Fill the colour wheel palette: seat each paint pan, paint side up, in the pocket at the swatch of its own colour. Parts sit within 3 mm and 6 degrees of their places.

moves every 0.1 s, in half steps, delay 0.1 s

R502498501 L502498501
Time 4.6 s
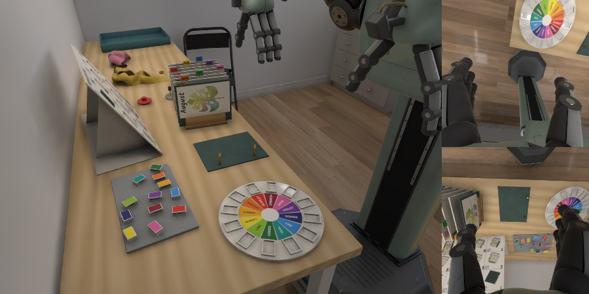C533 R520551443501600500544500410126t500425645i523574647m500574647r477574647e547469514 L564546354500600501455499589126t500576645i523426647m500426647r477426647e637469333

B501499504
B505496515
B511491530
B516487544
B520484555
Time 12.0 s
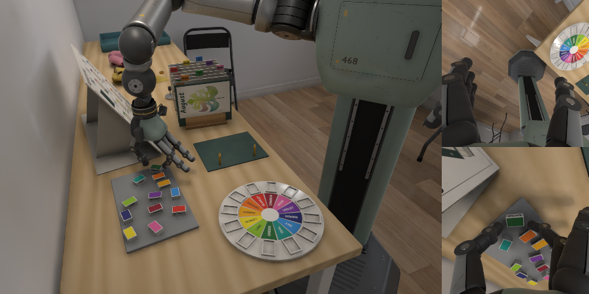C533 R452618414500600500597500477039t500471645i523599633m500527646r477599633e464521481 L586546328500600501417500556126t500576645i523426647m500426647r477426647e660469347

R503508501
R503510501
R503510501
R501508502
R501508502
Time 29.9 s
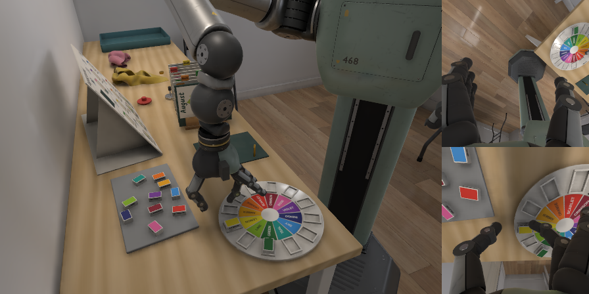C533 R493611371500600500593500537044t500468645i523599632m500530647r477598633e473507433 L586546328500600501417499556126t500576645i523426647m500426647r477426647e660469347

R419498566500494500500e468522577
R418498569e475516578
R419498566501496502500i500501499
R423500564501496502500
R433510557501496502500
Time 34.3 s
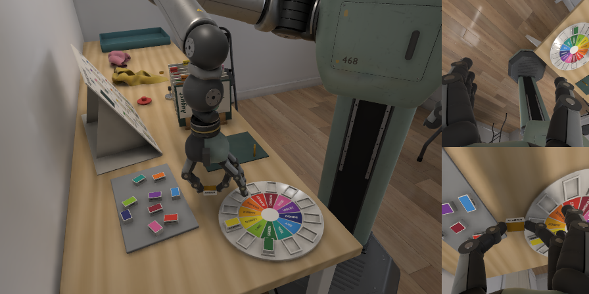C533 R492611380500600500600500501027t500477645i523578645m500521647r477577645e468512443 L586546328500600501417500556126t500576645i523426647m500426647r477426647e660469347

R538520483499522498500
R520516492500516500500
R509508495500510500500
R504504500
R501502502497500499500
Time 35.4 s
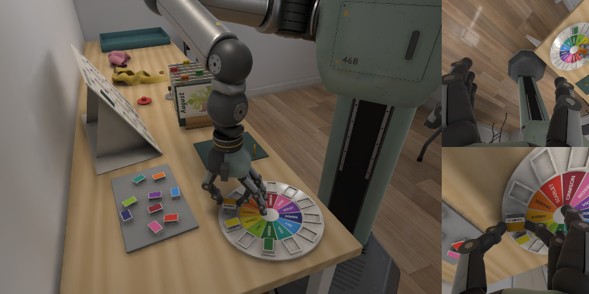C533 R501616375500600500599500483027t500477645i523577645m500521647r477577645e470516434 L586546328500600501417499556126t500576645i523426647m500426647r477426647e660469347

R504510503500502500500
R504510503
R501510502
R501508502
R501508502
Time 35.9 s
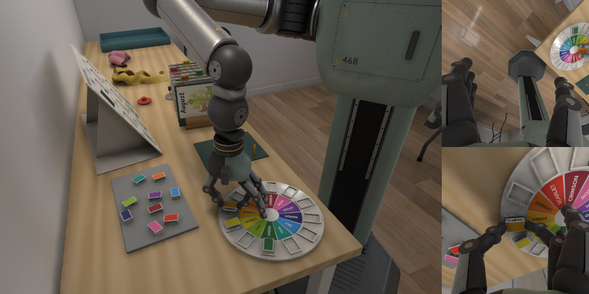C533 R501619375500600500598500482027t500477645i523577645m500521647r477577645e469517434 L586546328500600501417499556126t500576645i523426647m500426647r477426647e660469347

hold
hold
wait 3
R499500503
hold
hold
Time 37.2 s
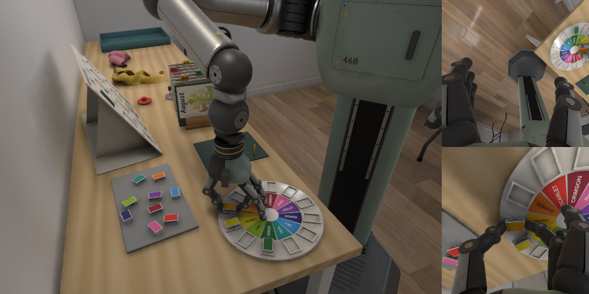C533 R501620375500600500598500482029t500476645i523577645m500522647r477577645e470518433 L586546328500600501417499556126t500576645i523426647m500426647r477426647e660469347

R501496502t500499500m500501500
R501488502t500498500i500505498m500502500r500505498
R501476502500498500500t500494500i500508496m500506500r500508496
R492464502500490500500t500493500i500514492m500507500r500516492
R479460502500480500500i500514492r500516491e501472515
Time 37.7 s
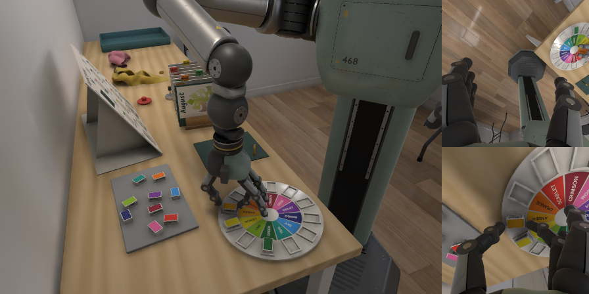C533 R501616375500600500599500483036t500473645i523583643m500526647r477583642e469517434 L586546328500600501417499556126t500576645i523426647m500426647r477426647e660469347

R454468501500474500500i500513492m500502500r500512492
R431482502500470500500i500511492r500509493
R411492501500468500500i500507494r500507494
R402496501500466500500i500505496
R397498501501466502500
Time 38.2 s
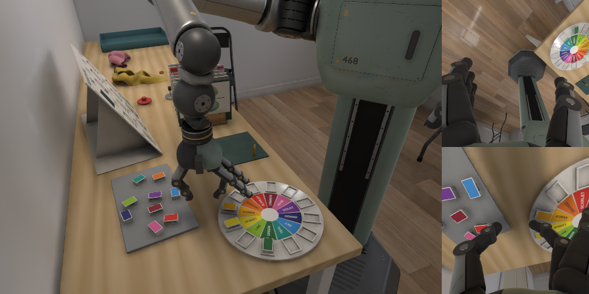C533 R481611375501600500599499513044t500468645i523601631m500530647r477601630e468513442 L586546328500600501417499556126t500576645i523426647m500426647r477426647e660469347

R402500501499468503500e499496507
R413510502499468503500
R431520502499468503500
R454522501501470502500
R475516499500478500500
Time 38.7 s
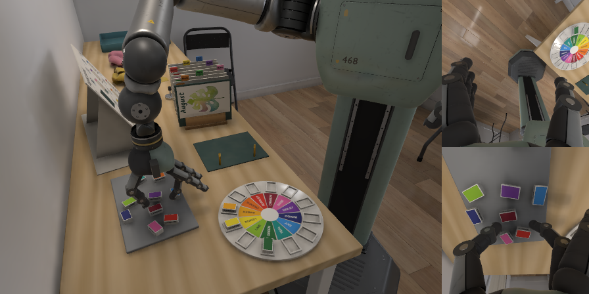C533 R459615375500600500591500542044t500468645i523602630m500530647r477602629e467514443 L586546328500600501417499556126t500576645i523426647m500426647r477426647e660469347

R491508500498488501500i500500499
hold
Ri500501499
hold
hold
hold
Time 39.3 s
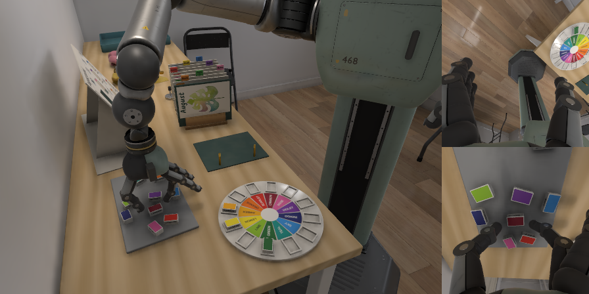C533 R458616375500600500588500547044t500468645i523603629m500530647r477602629e467514443 L586546328500600501417499556126t500576645i523426647m500426647r477426647e660469347

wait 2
R503496501
hold
R503498501
hold
R501502502t500504500m500495500
R501508502t500506500m500494500
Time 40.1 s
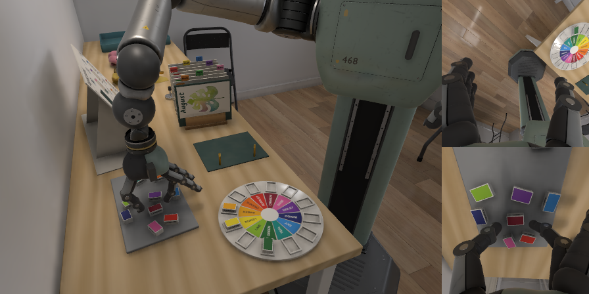C533 R458616375500600500589500547044t500468645i523603629m500530647r477602629e467514443 L586546328500600501417499556126t500576645i523426647m500426647r477426647e660469347

R502514504500502500500m500494500e497518495
R501518502t500506500m500494500e495526496
R501514502t500506500m500494500e496524493
Rt500506500m500494500e499510494
Rt500501499m500497499
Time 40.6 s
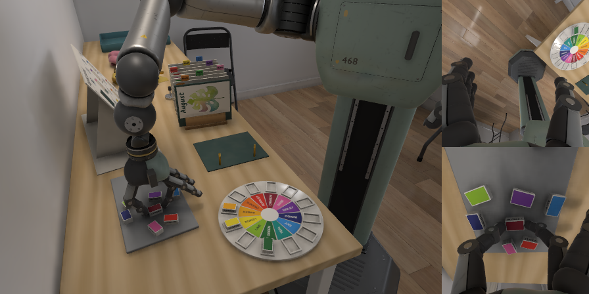C533 R458620375500600500589500546028t500476645i523603629m500522647r477602629e466518443 L586546328500600501417500556126t500576645i523426647m500426647r477426647e660469347

Rt500504498i500497502m500492497r500498502
Rt500507498i500494505m500489496r500494505
R501500502t500507498i500494505
R501494502t500508498i500494505r500494505
R501482502t500507498i500494505r500494505
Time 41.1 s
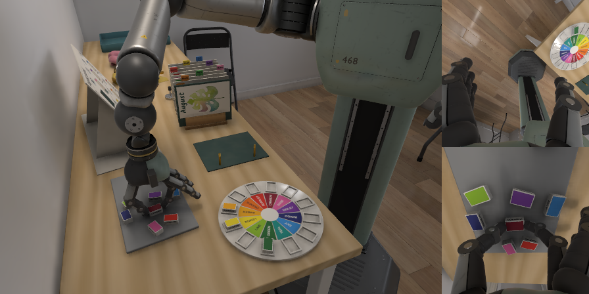C533 R458620375500600500589500546027t500476645i523597633m500520647r477597634e466518443 L586546328500600501417499556126t500576645i523426647m500426647r477426647e660469347

R508468503500496500500i500493505r500493505
R518458504500486500500i500493504r500493505
R534462510500478500500i500493504
R555474515500474500500i500493504r500495503
R574488521502472499500i500493504r500497502
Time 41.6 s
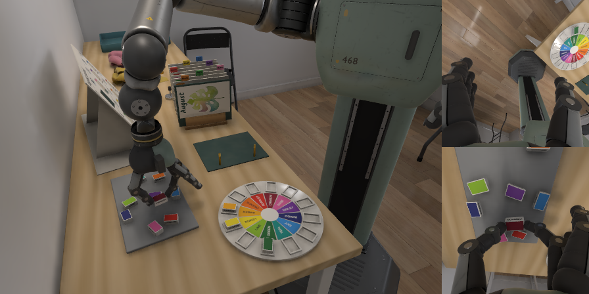C533 R463612376500600499583500556027t500476645i523587640m500520647r477589640e466514445 L586546328500600501417499556126t500576645i523426647m500426647r477426647e660469347

R587494525502472499500i500493504r500497501
R594498526500472500500e504488503
R596500525500470500500i500496502r500498501
R594498526500470500500r500495502
R594498526500472500500
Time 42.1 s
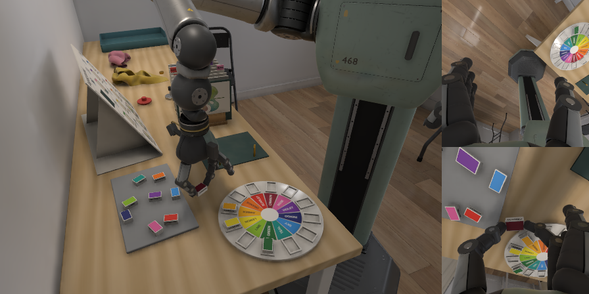C533 R487611383499600500565501576027t500476645i523579645m500520647r477585642e467511448 L586546328500600501417499556126t500576645i523426647m500426647r477426647e660469347

R597500527502470499500
R597500527502470499500i500499500r500497502
R596498525499470498500e517490462
R594500526499472498500e519484459
R587504525502472499500e520492452
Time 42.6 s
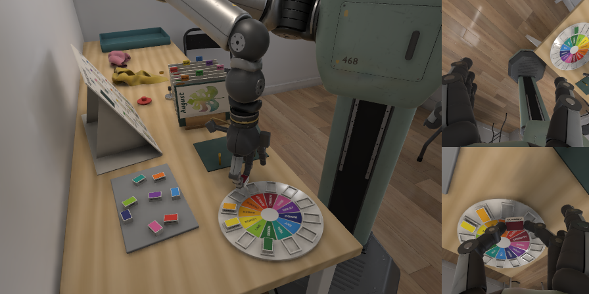C533 R512611389499600499541501591027t500476645i523577645m500520647r477579645e469509441 L586546328500600501417499556126t500576645i523426647m500426647r477426647e660469347

R576514522502470499500e520504447
R555520515500474500500
R534518510499478498500
R519512506499484498500
R507506505
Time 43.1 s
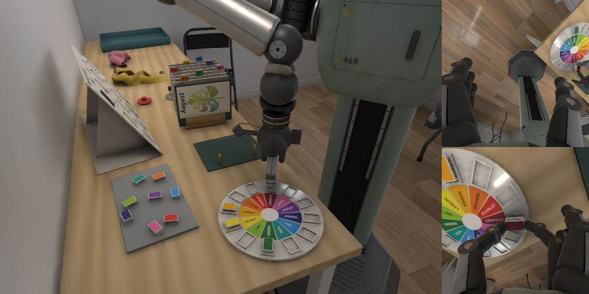C533 R528615393500600500518500598027t500476645i523578645m500520647r477578646e474510429 L586546328500600501417499556126t500576645i523426647m500426647r477426647e660469347

R501504502
hold
hold
R501498502
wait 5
R501502502
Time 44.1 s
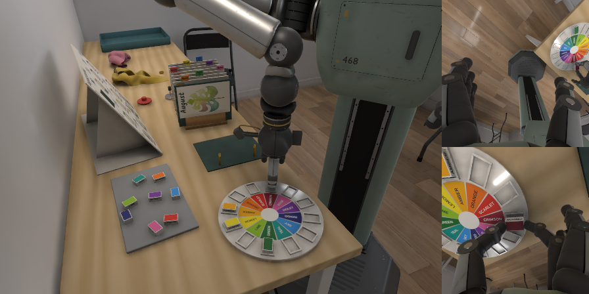C533 R528616394500600500517500599027t500476645i523578645m500520647r477578646e474510429 L586546328500600501417499556126t500576645i523426647m500426647r477426647e660469347

R501506502
R501508502
R501510502
R501510502
R501508502
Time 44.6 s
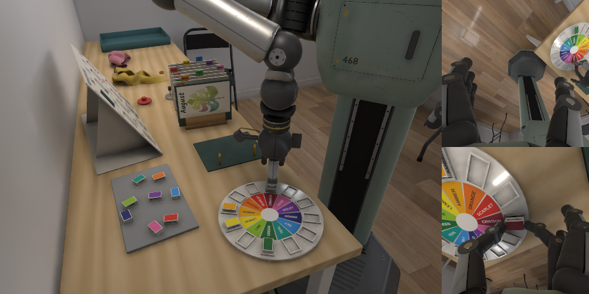C533 R528618394500600500517500599027t500476645i523578645m500520647r477578646e474512428 L586546328500600501417499556126t500576645i523426647m500426647r477426647e660469347

R501508502
R501506502
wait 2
R501502502t500504499m500494498
Rt500501500m500499500
Rt500499500m500501500
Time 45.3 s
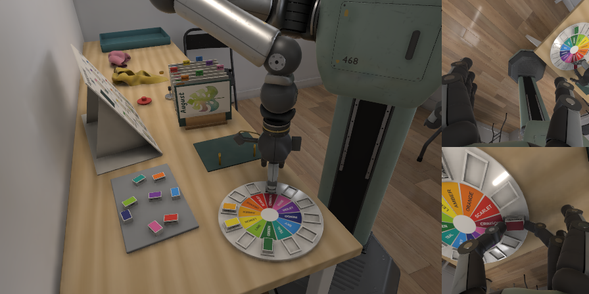C533 R528620393500600500517500599028t500476645i523578645m500521647r477578646e473513428 L586546328500600501417499556126t500576645i523426647m500426647r477426647e660469347

R501500502
R501498502t500499500m500501500
R501496502t500499500m500501500
R501488502t500495500m500504500
R499478503t500492500i500511494m500508500r500511494
R491464500500496500500t500494500i500517491m500507500r500517490
R479458499501490502500t500497500i500516490r500517489
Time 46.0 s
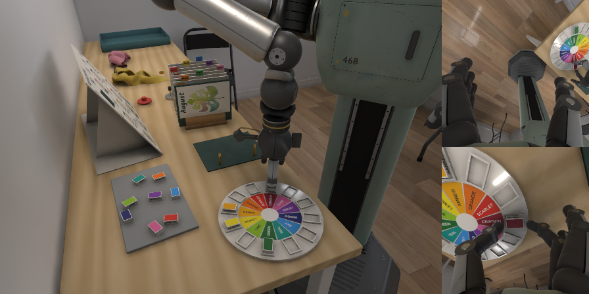C533 R527615393500600500516500599042t500469645i523587641m500529647r477587641e473510430 L586546328500600501417499556126t500576645i523426647m500426647r477426647e660469347

R457468500501488502500i500513491r500514490
R437484496500486500500i500510493r500509493e482492552
R420494494500484500500r500506495e478500558
R409498493500484500500i500503497e480506557
R405498495500486500500i500501499
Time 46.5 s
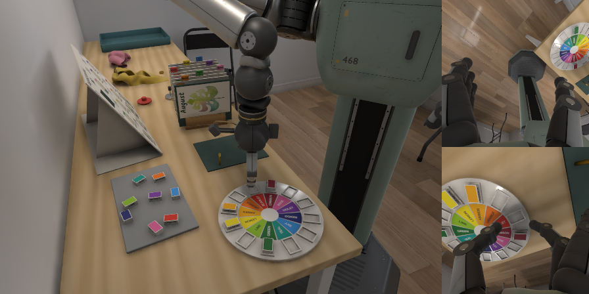C533 R512611392500600500504500600044t500468645i523601630m500530647r477601631e470508441 L586546328500600501417499556126t500576645i523426647m500426647r477426647e660469347

R407498494500486500500i500503497r500502498
R410498495499484503500i500503498
R407498494499484503500i500504497
R407498494501484502500i500502498
R411500494500484500500
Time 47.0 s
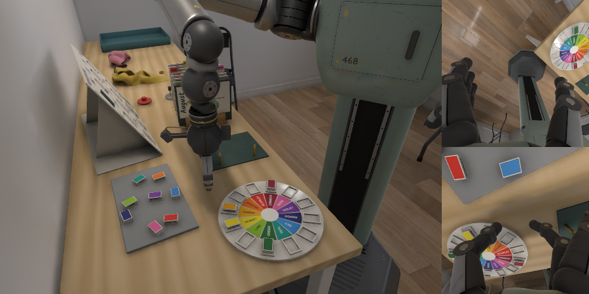C533 R484611390500600501488499599044t500468645i523602629m500530647r477601631e465511455 L586546328500600501417499556126t500576645i523426647m500426647r477426647e660469347

R420510494498484501500e498504505
R437520496499486503500i500502498
R458520497499488503500
R477516498501490502500
R491508500
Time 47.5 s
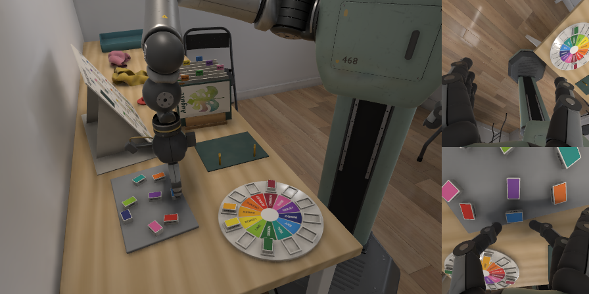C533 R469615389500600500477500597044t500468645i523601631m500530647r477601631e465513456 L586546328500600501417499556126t500576645i523426647m500426647r477426647e660469347

R500502500498498501500
R503498501
hold
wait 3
R504498500
hold
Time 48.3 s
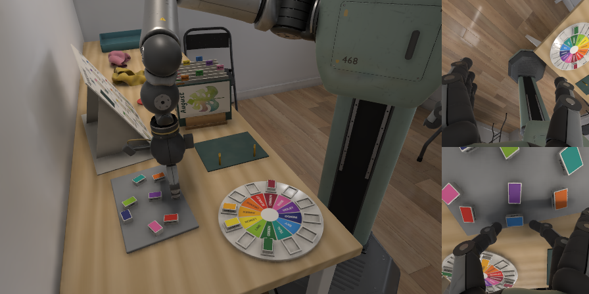C533 R468616389500600500475500597044t500468645i523601631m500530647r477601631e465513456 L586546328500600501417499556126t500576645i523426647m500426647r477426647e660469347

hold
hold
R501506502t500504500i500502498m500496500r500502498
R500512500500498500500t500506500m500494500
R502516499
R502516499t500506500m500494500
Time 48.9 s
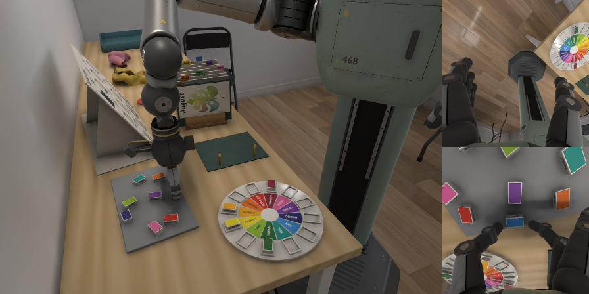C533 R468617389500600500474500597039t500471645i523600631m500527647r477600631e464514455 L586546328500600501417499556126t500576645i523426647m500426647r477426647e660469347

R502510499t500506500m500494500e498514492
R501502502t500506500m500494500
R501498502500500500500t500503500m500499500
Rt500503499i500502498m500494498r500502498
Rt500506497i500499501m500489496r500499501
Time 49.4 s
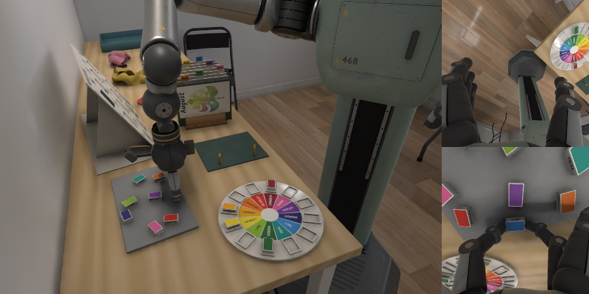C533 R468620388500600500474500597029t500477646i523600632m500523647r477600631e464516455 L586546328500600501417499556126t500576645i523426647m500426647r477426647e660469347

R503496501t500507497i500495504r500495504
R503488501t500508498i500493505m500489497r500493506
R503476501t500507498i500493505r500493506
R512464496500494500500i500493505r500493505
R525458492500488500500i500493504
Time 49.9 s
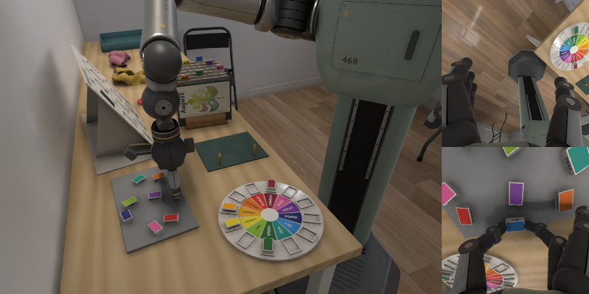C533 R468617388500600500474500596027t500477645i523592638m500522647r477593637e464514455 L586546328500600501417499556126t500576645i523426647m500426647r477426647e660469347

R549466482500484500500i500494504
R569480472500482500500
R586492463500480500500i500495502
R597498457500480500500i500498501e522486428
R600498458500480500500i500498501
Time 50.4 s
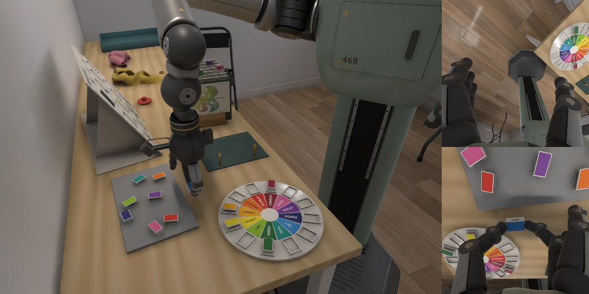C533 R485611381500600500458500591027t500477645i523583643m500522647r477586642e468510444 L586546328500600501417500556126t500576645i523426647m500426647r477426647e660469347

R601498460500480500500i500496502
R601500460500482500500i500497501
R601500460500482500500
R600498458499480498500i500498501e546492423
R602498457499480498500
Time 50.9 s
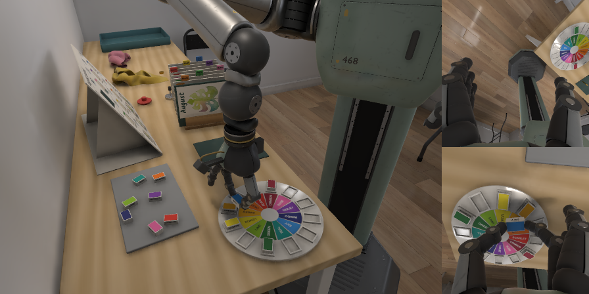C533 R509611370499600500444499583027t500477645i523580644m500522647r477586642e475509427 L586546328500600501417499556126t500576645i523426647m500426647r477426647e660469347

R598498459500480500500
R597500462500480500500
R586508465499480498500
R570518473499482498500
R545520483500484500500
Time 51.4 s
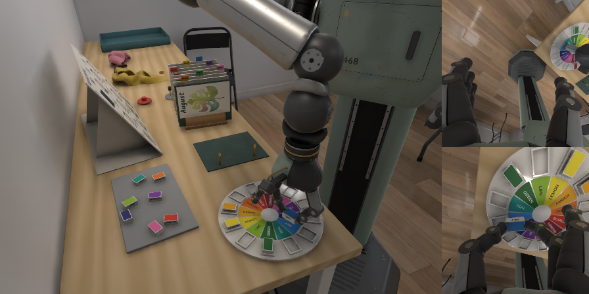C533 R535612359500600500430499571027t500477645i523579645m500522647r477586642e490508408 L586546328500600501417499556126t500576645i523426647m500426647r477426647e660469347

R527516491500488500500
R510510497
R501504502497498499500
hold
R499500503
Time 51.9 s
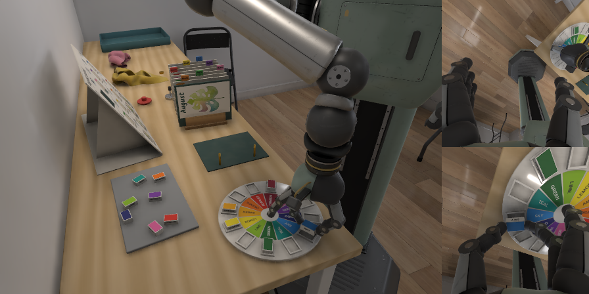C533 R542616356500600500423500564027t500477645i523579645m500522647r477586642e495511402 L586546328500600501417499556126t500576645i523426647m500426647r477426647e660469347

R500498500500500500500
hold
R499500503
R497504504
R496508502
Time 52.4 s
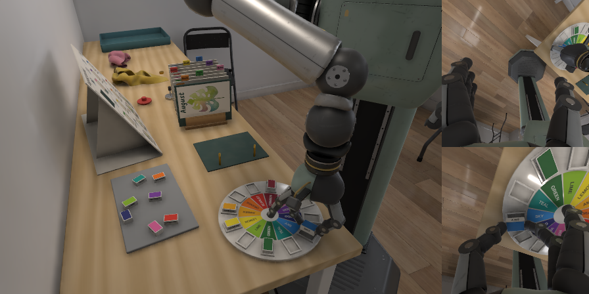C533 R542616356500600500423500564027t500477645i523579645m500522647r477586642e495511402 L586546328500600501417499556126t500576645i523426647m500426647r477426647e660469347

R497508499
R500508500
R501508502
R500510504
R499508503
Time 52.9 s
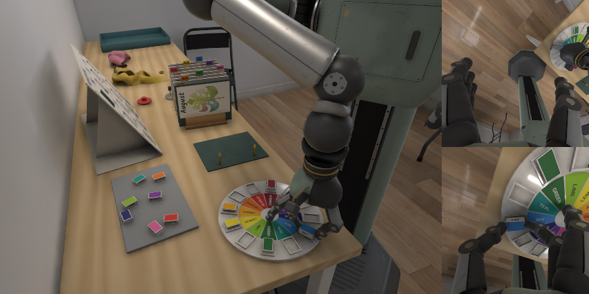C533 R541618355500600500423500564027t500477645i523579645m500522647r477586642e495512401 L586546328500600501417499556126t500576645i523426647m500426647r477426647e660469347

hold
R501500502
hold
hold
hold
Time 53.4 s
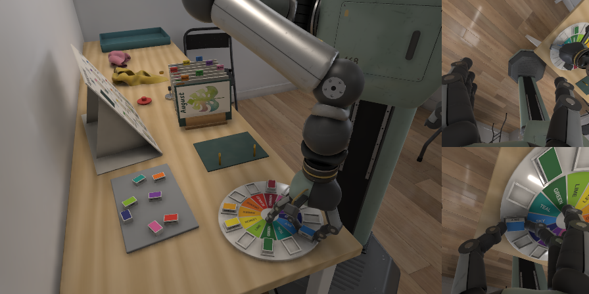C533 R541620356500600500423500564027t500477645i523579645m500522647r477586642e495513401 L586546328500600501417499556126t500576645i523426647m500426647r477426647e660469347

hold
Rt500505499m500492498r500502499
Rt500501500m500498500r500501500
Rt500499500m500501500
Rr500499500
Rt500499500m500501500
R499496503t500499500m500501500
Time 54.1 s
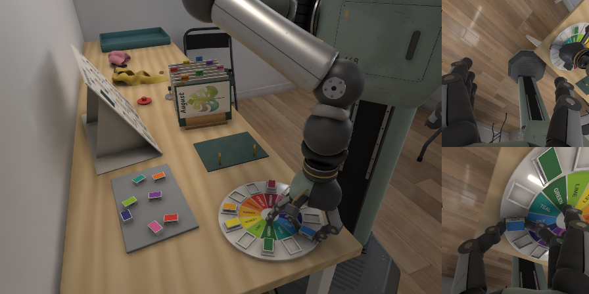C533 R541620356500600500423500564030t500476645i523579645m500523647r477585642e495513401 L586546328500600501417499556126t500576645i523426647m500426647r477426647e660469347

R499486503t500496500i500502499m500503500r500504498
R498476501t500493500i500510495m500507500r500510494
R490466503i500514492r500515490
R475460504500502500500i500517489r500511493
R449468506i500514490r500511491e478474532
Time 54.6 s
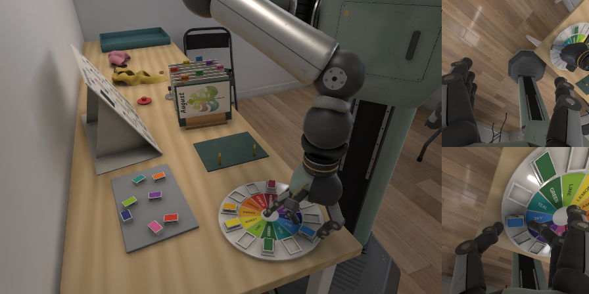C533 R540614356500600500423500564042t500470645i523589640m500529647r477592638e493509404 L586546328500600501417499556126t500576645i523426647m500426647r477426647e660469347

R426482509500504500500i500510492r500508493
R405492508500504500500r500507494
R395496509500504500500i500502498
R392498508500504500500i500504496
R392498508i500504496r500501499
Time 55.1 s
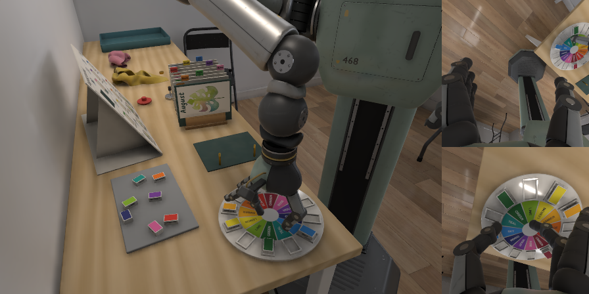C533 R520611357500600500425500567044t500469645i523599632m500530647r477601630e485507414 L586546328500600501417499556126t500576645i523426647m500426647r477426647e660469347

R392498508500502500500
R393498510500504500500
R393498510501504502500
R392498508499504503500
R394498507
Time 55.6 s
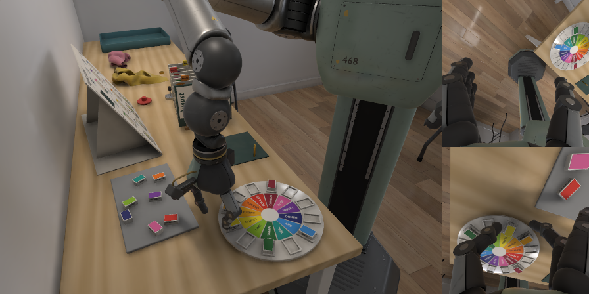C533 R487611359500600500428500569044t500469645i523599632m500530647r477602629e475509427 L586546328500600501417499556126t500576645i523426647m500426647r477426647e660469347

R395500509500504500500e487518514
R410510508500504500500e488526504
R427522506501504502500
R453522504
R474516502499502503500
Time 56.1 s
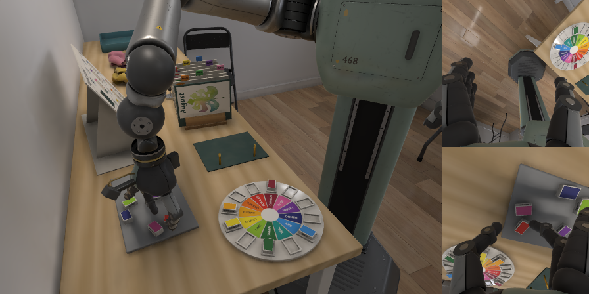C533 R463614361501600501430500571044t500469645i523599632m500530647r477602629e473514429 L586546328500600501417500556126t500576645i523426647m500426647r477426647e660469347

R489506501498502501500
hold
hold
hold
R502506504t500502500i500503497m500497500
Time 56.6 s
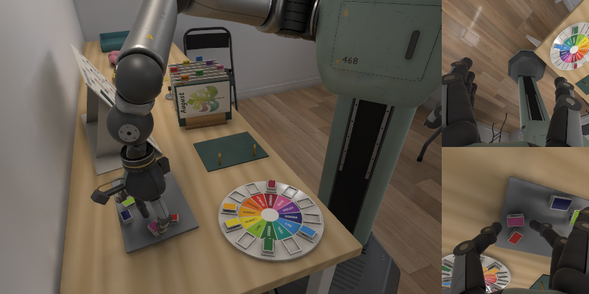C533 R460616361500600500431500572044t500469645i523599632m500530647r477602629e472514429 L586546328500600501417499556126t500576645i523426647m500426647r477426647e660469347

R502514504t500506500m500494500
R502518504i500504497
R503516501t500506500m500494500e497522495
R503510501t500506500m500494500e498516496
Rt500506500m500494500
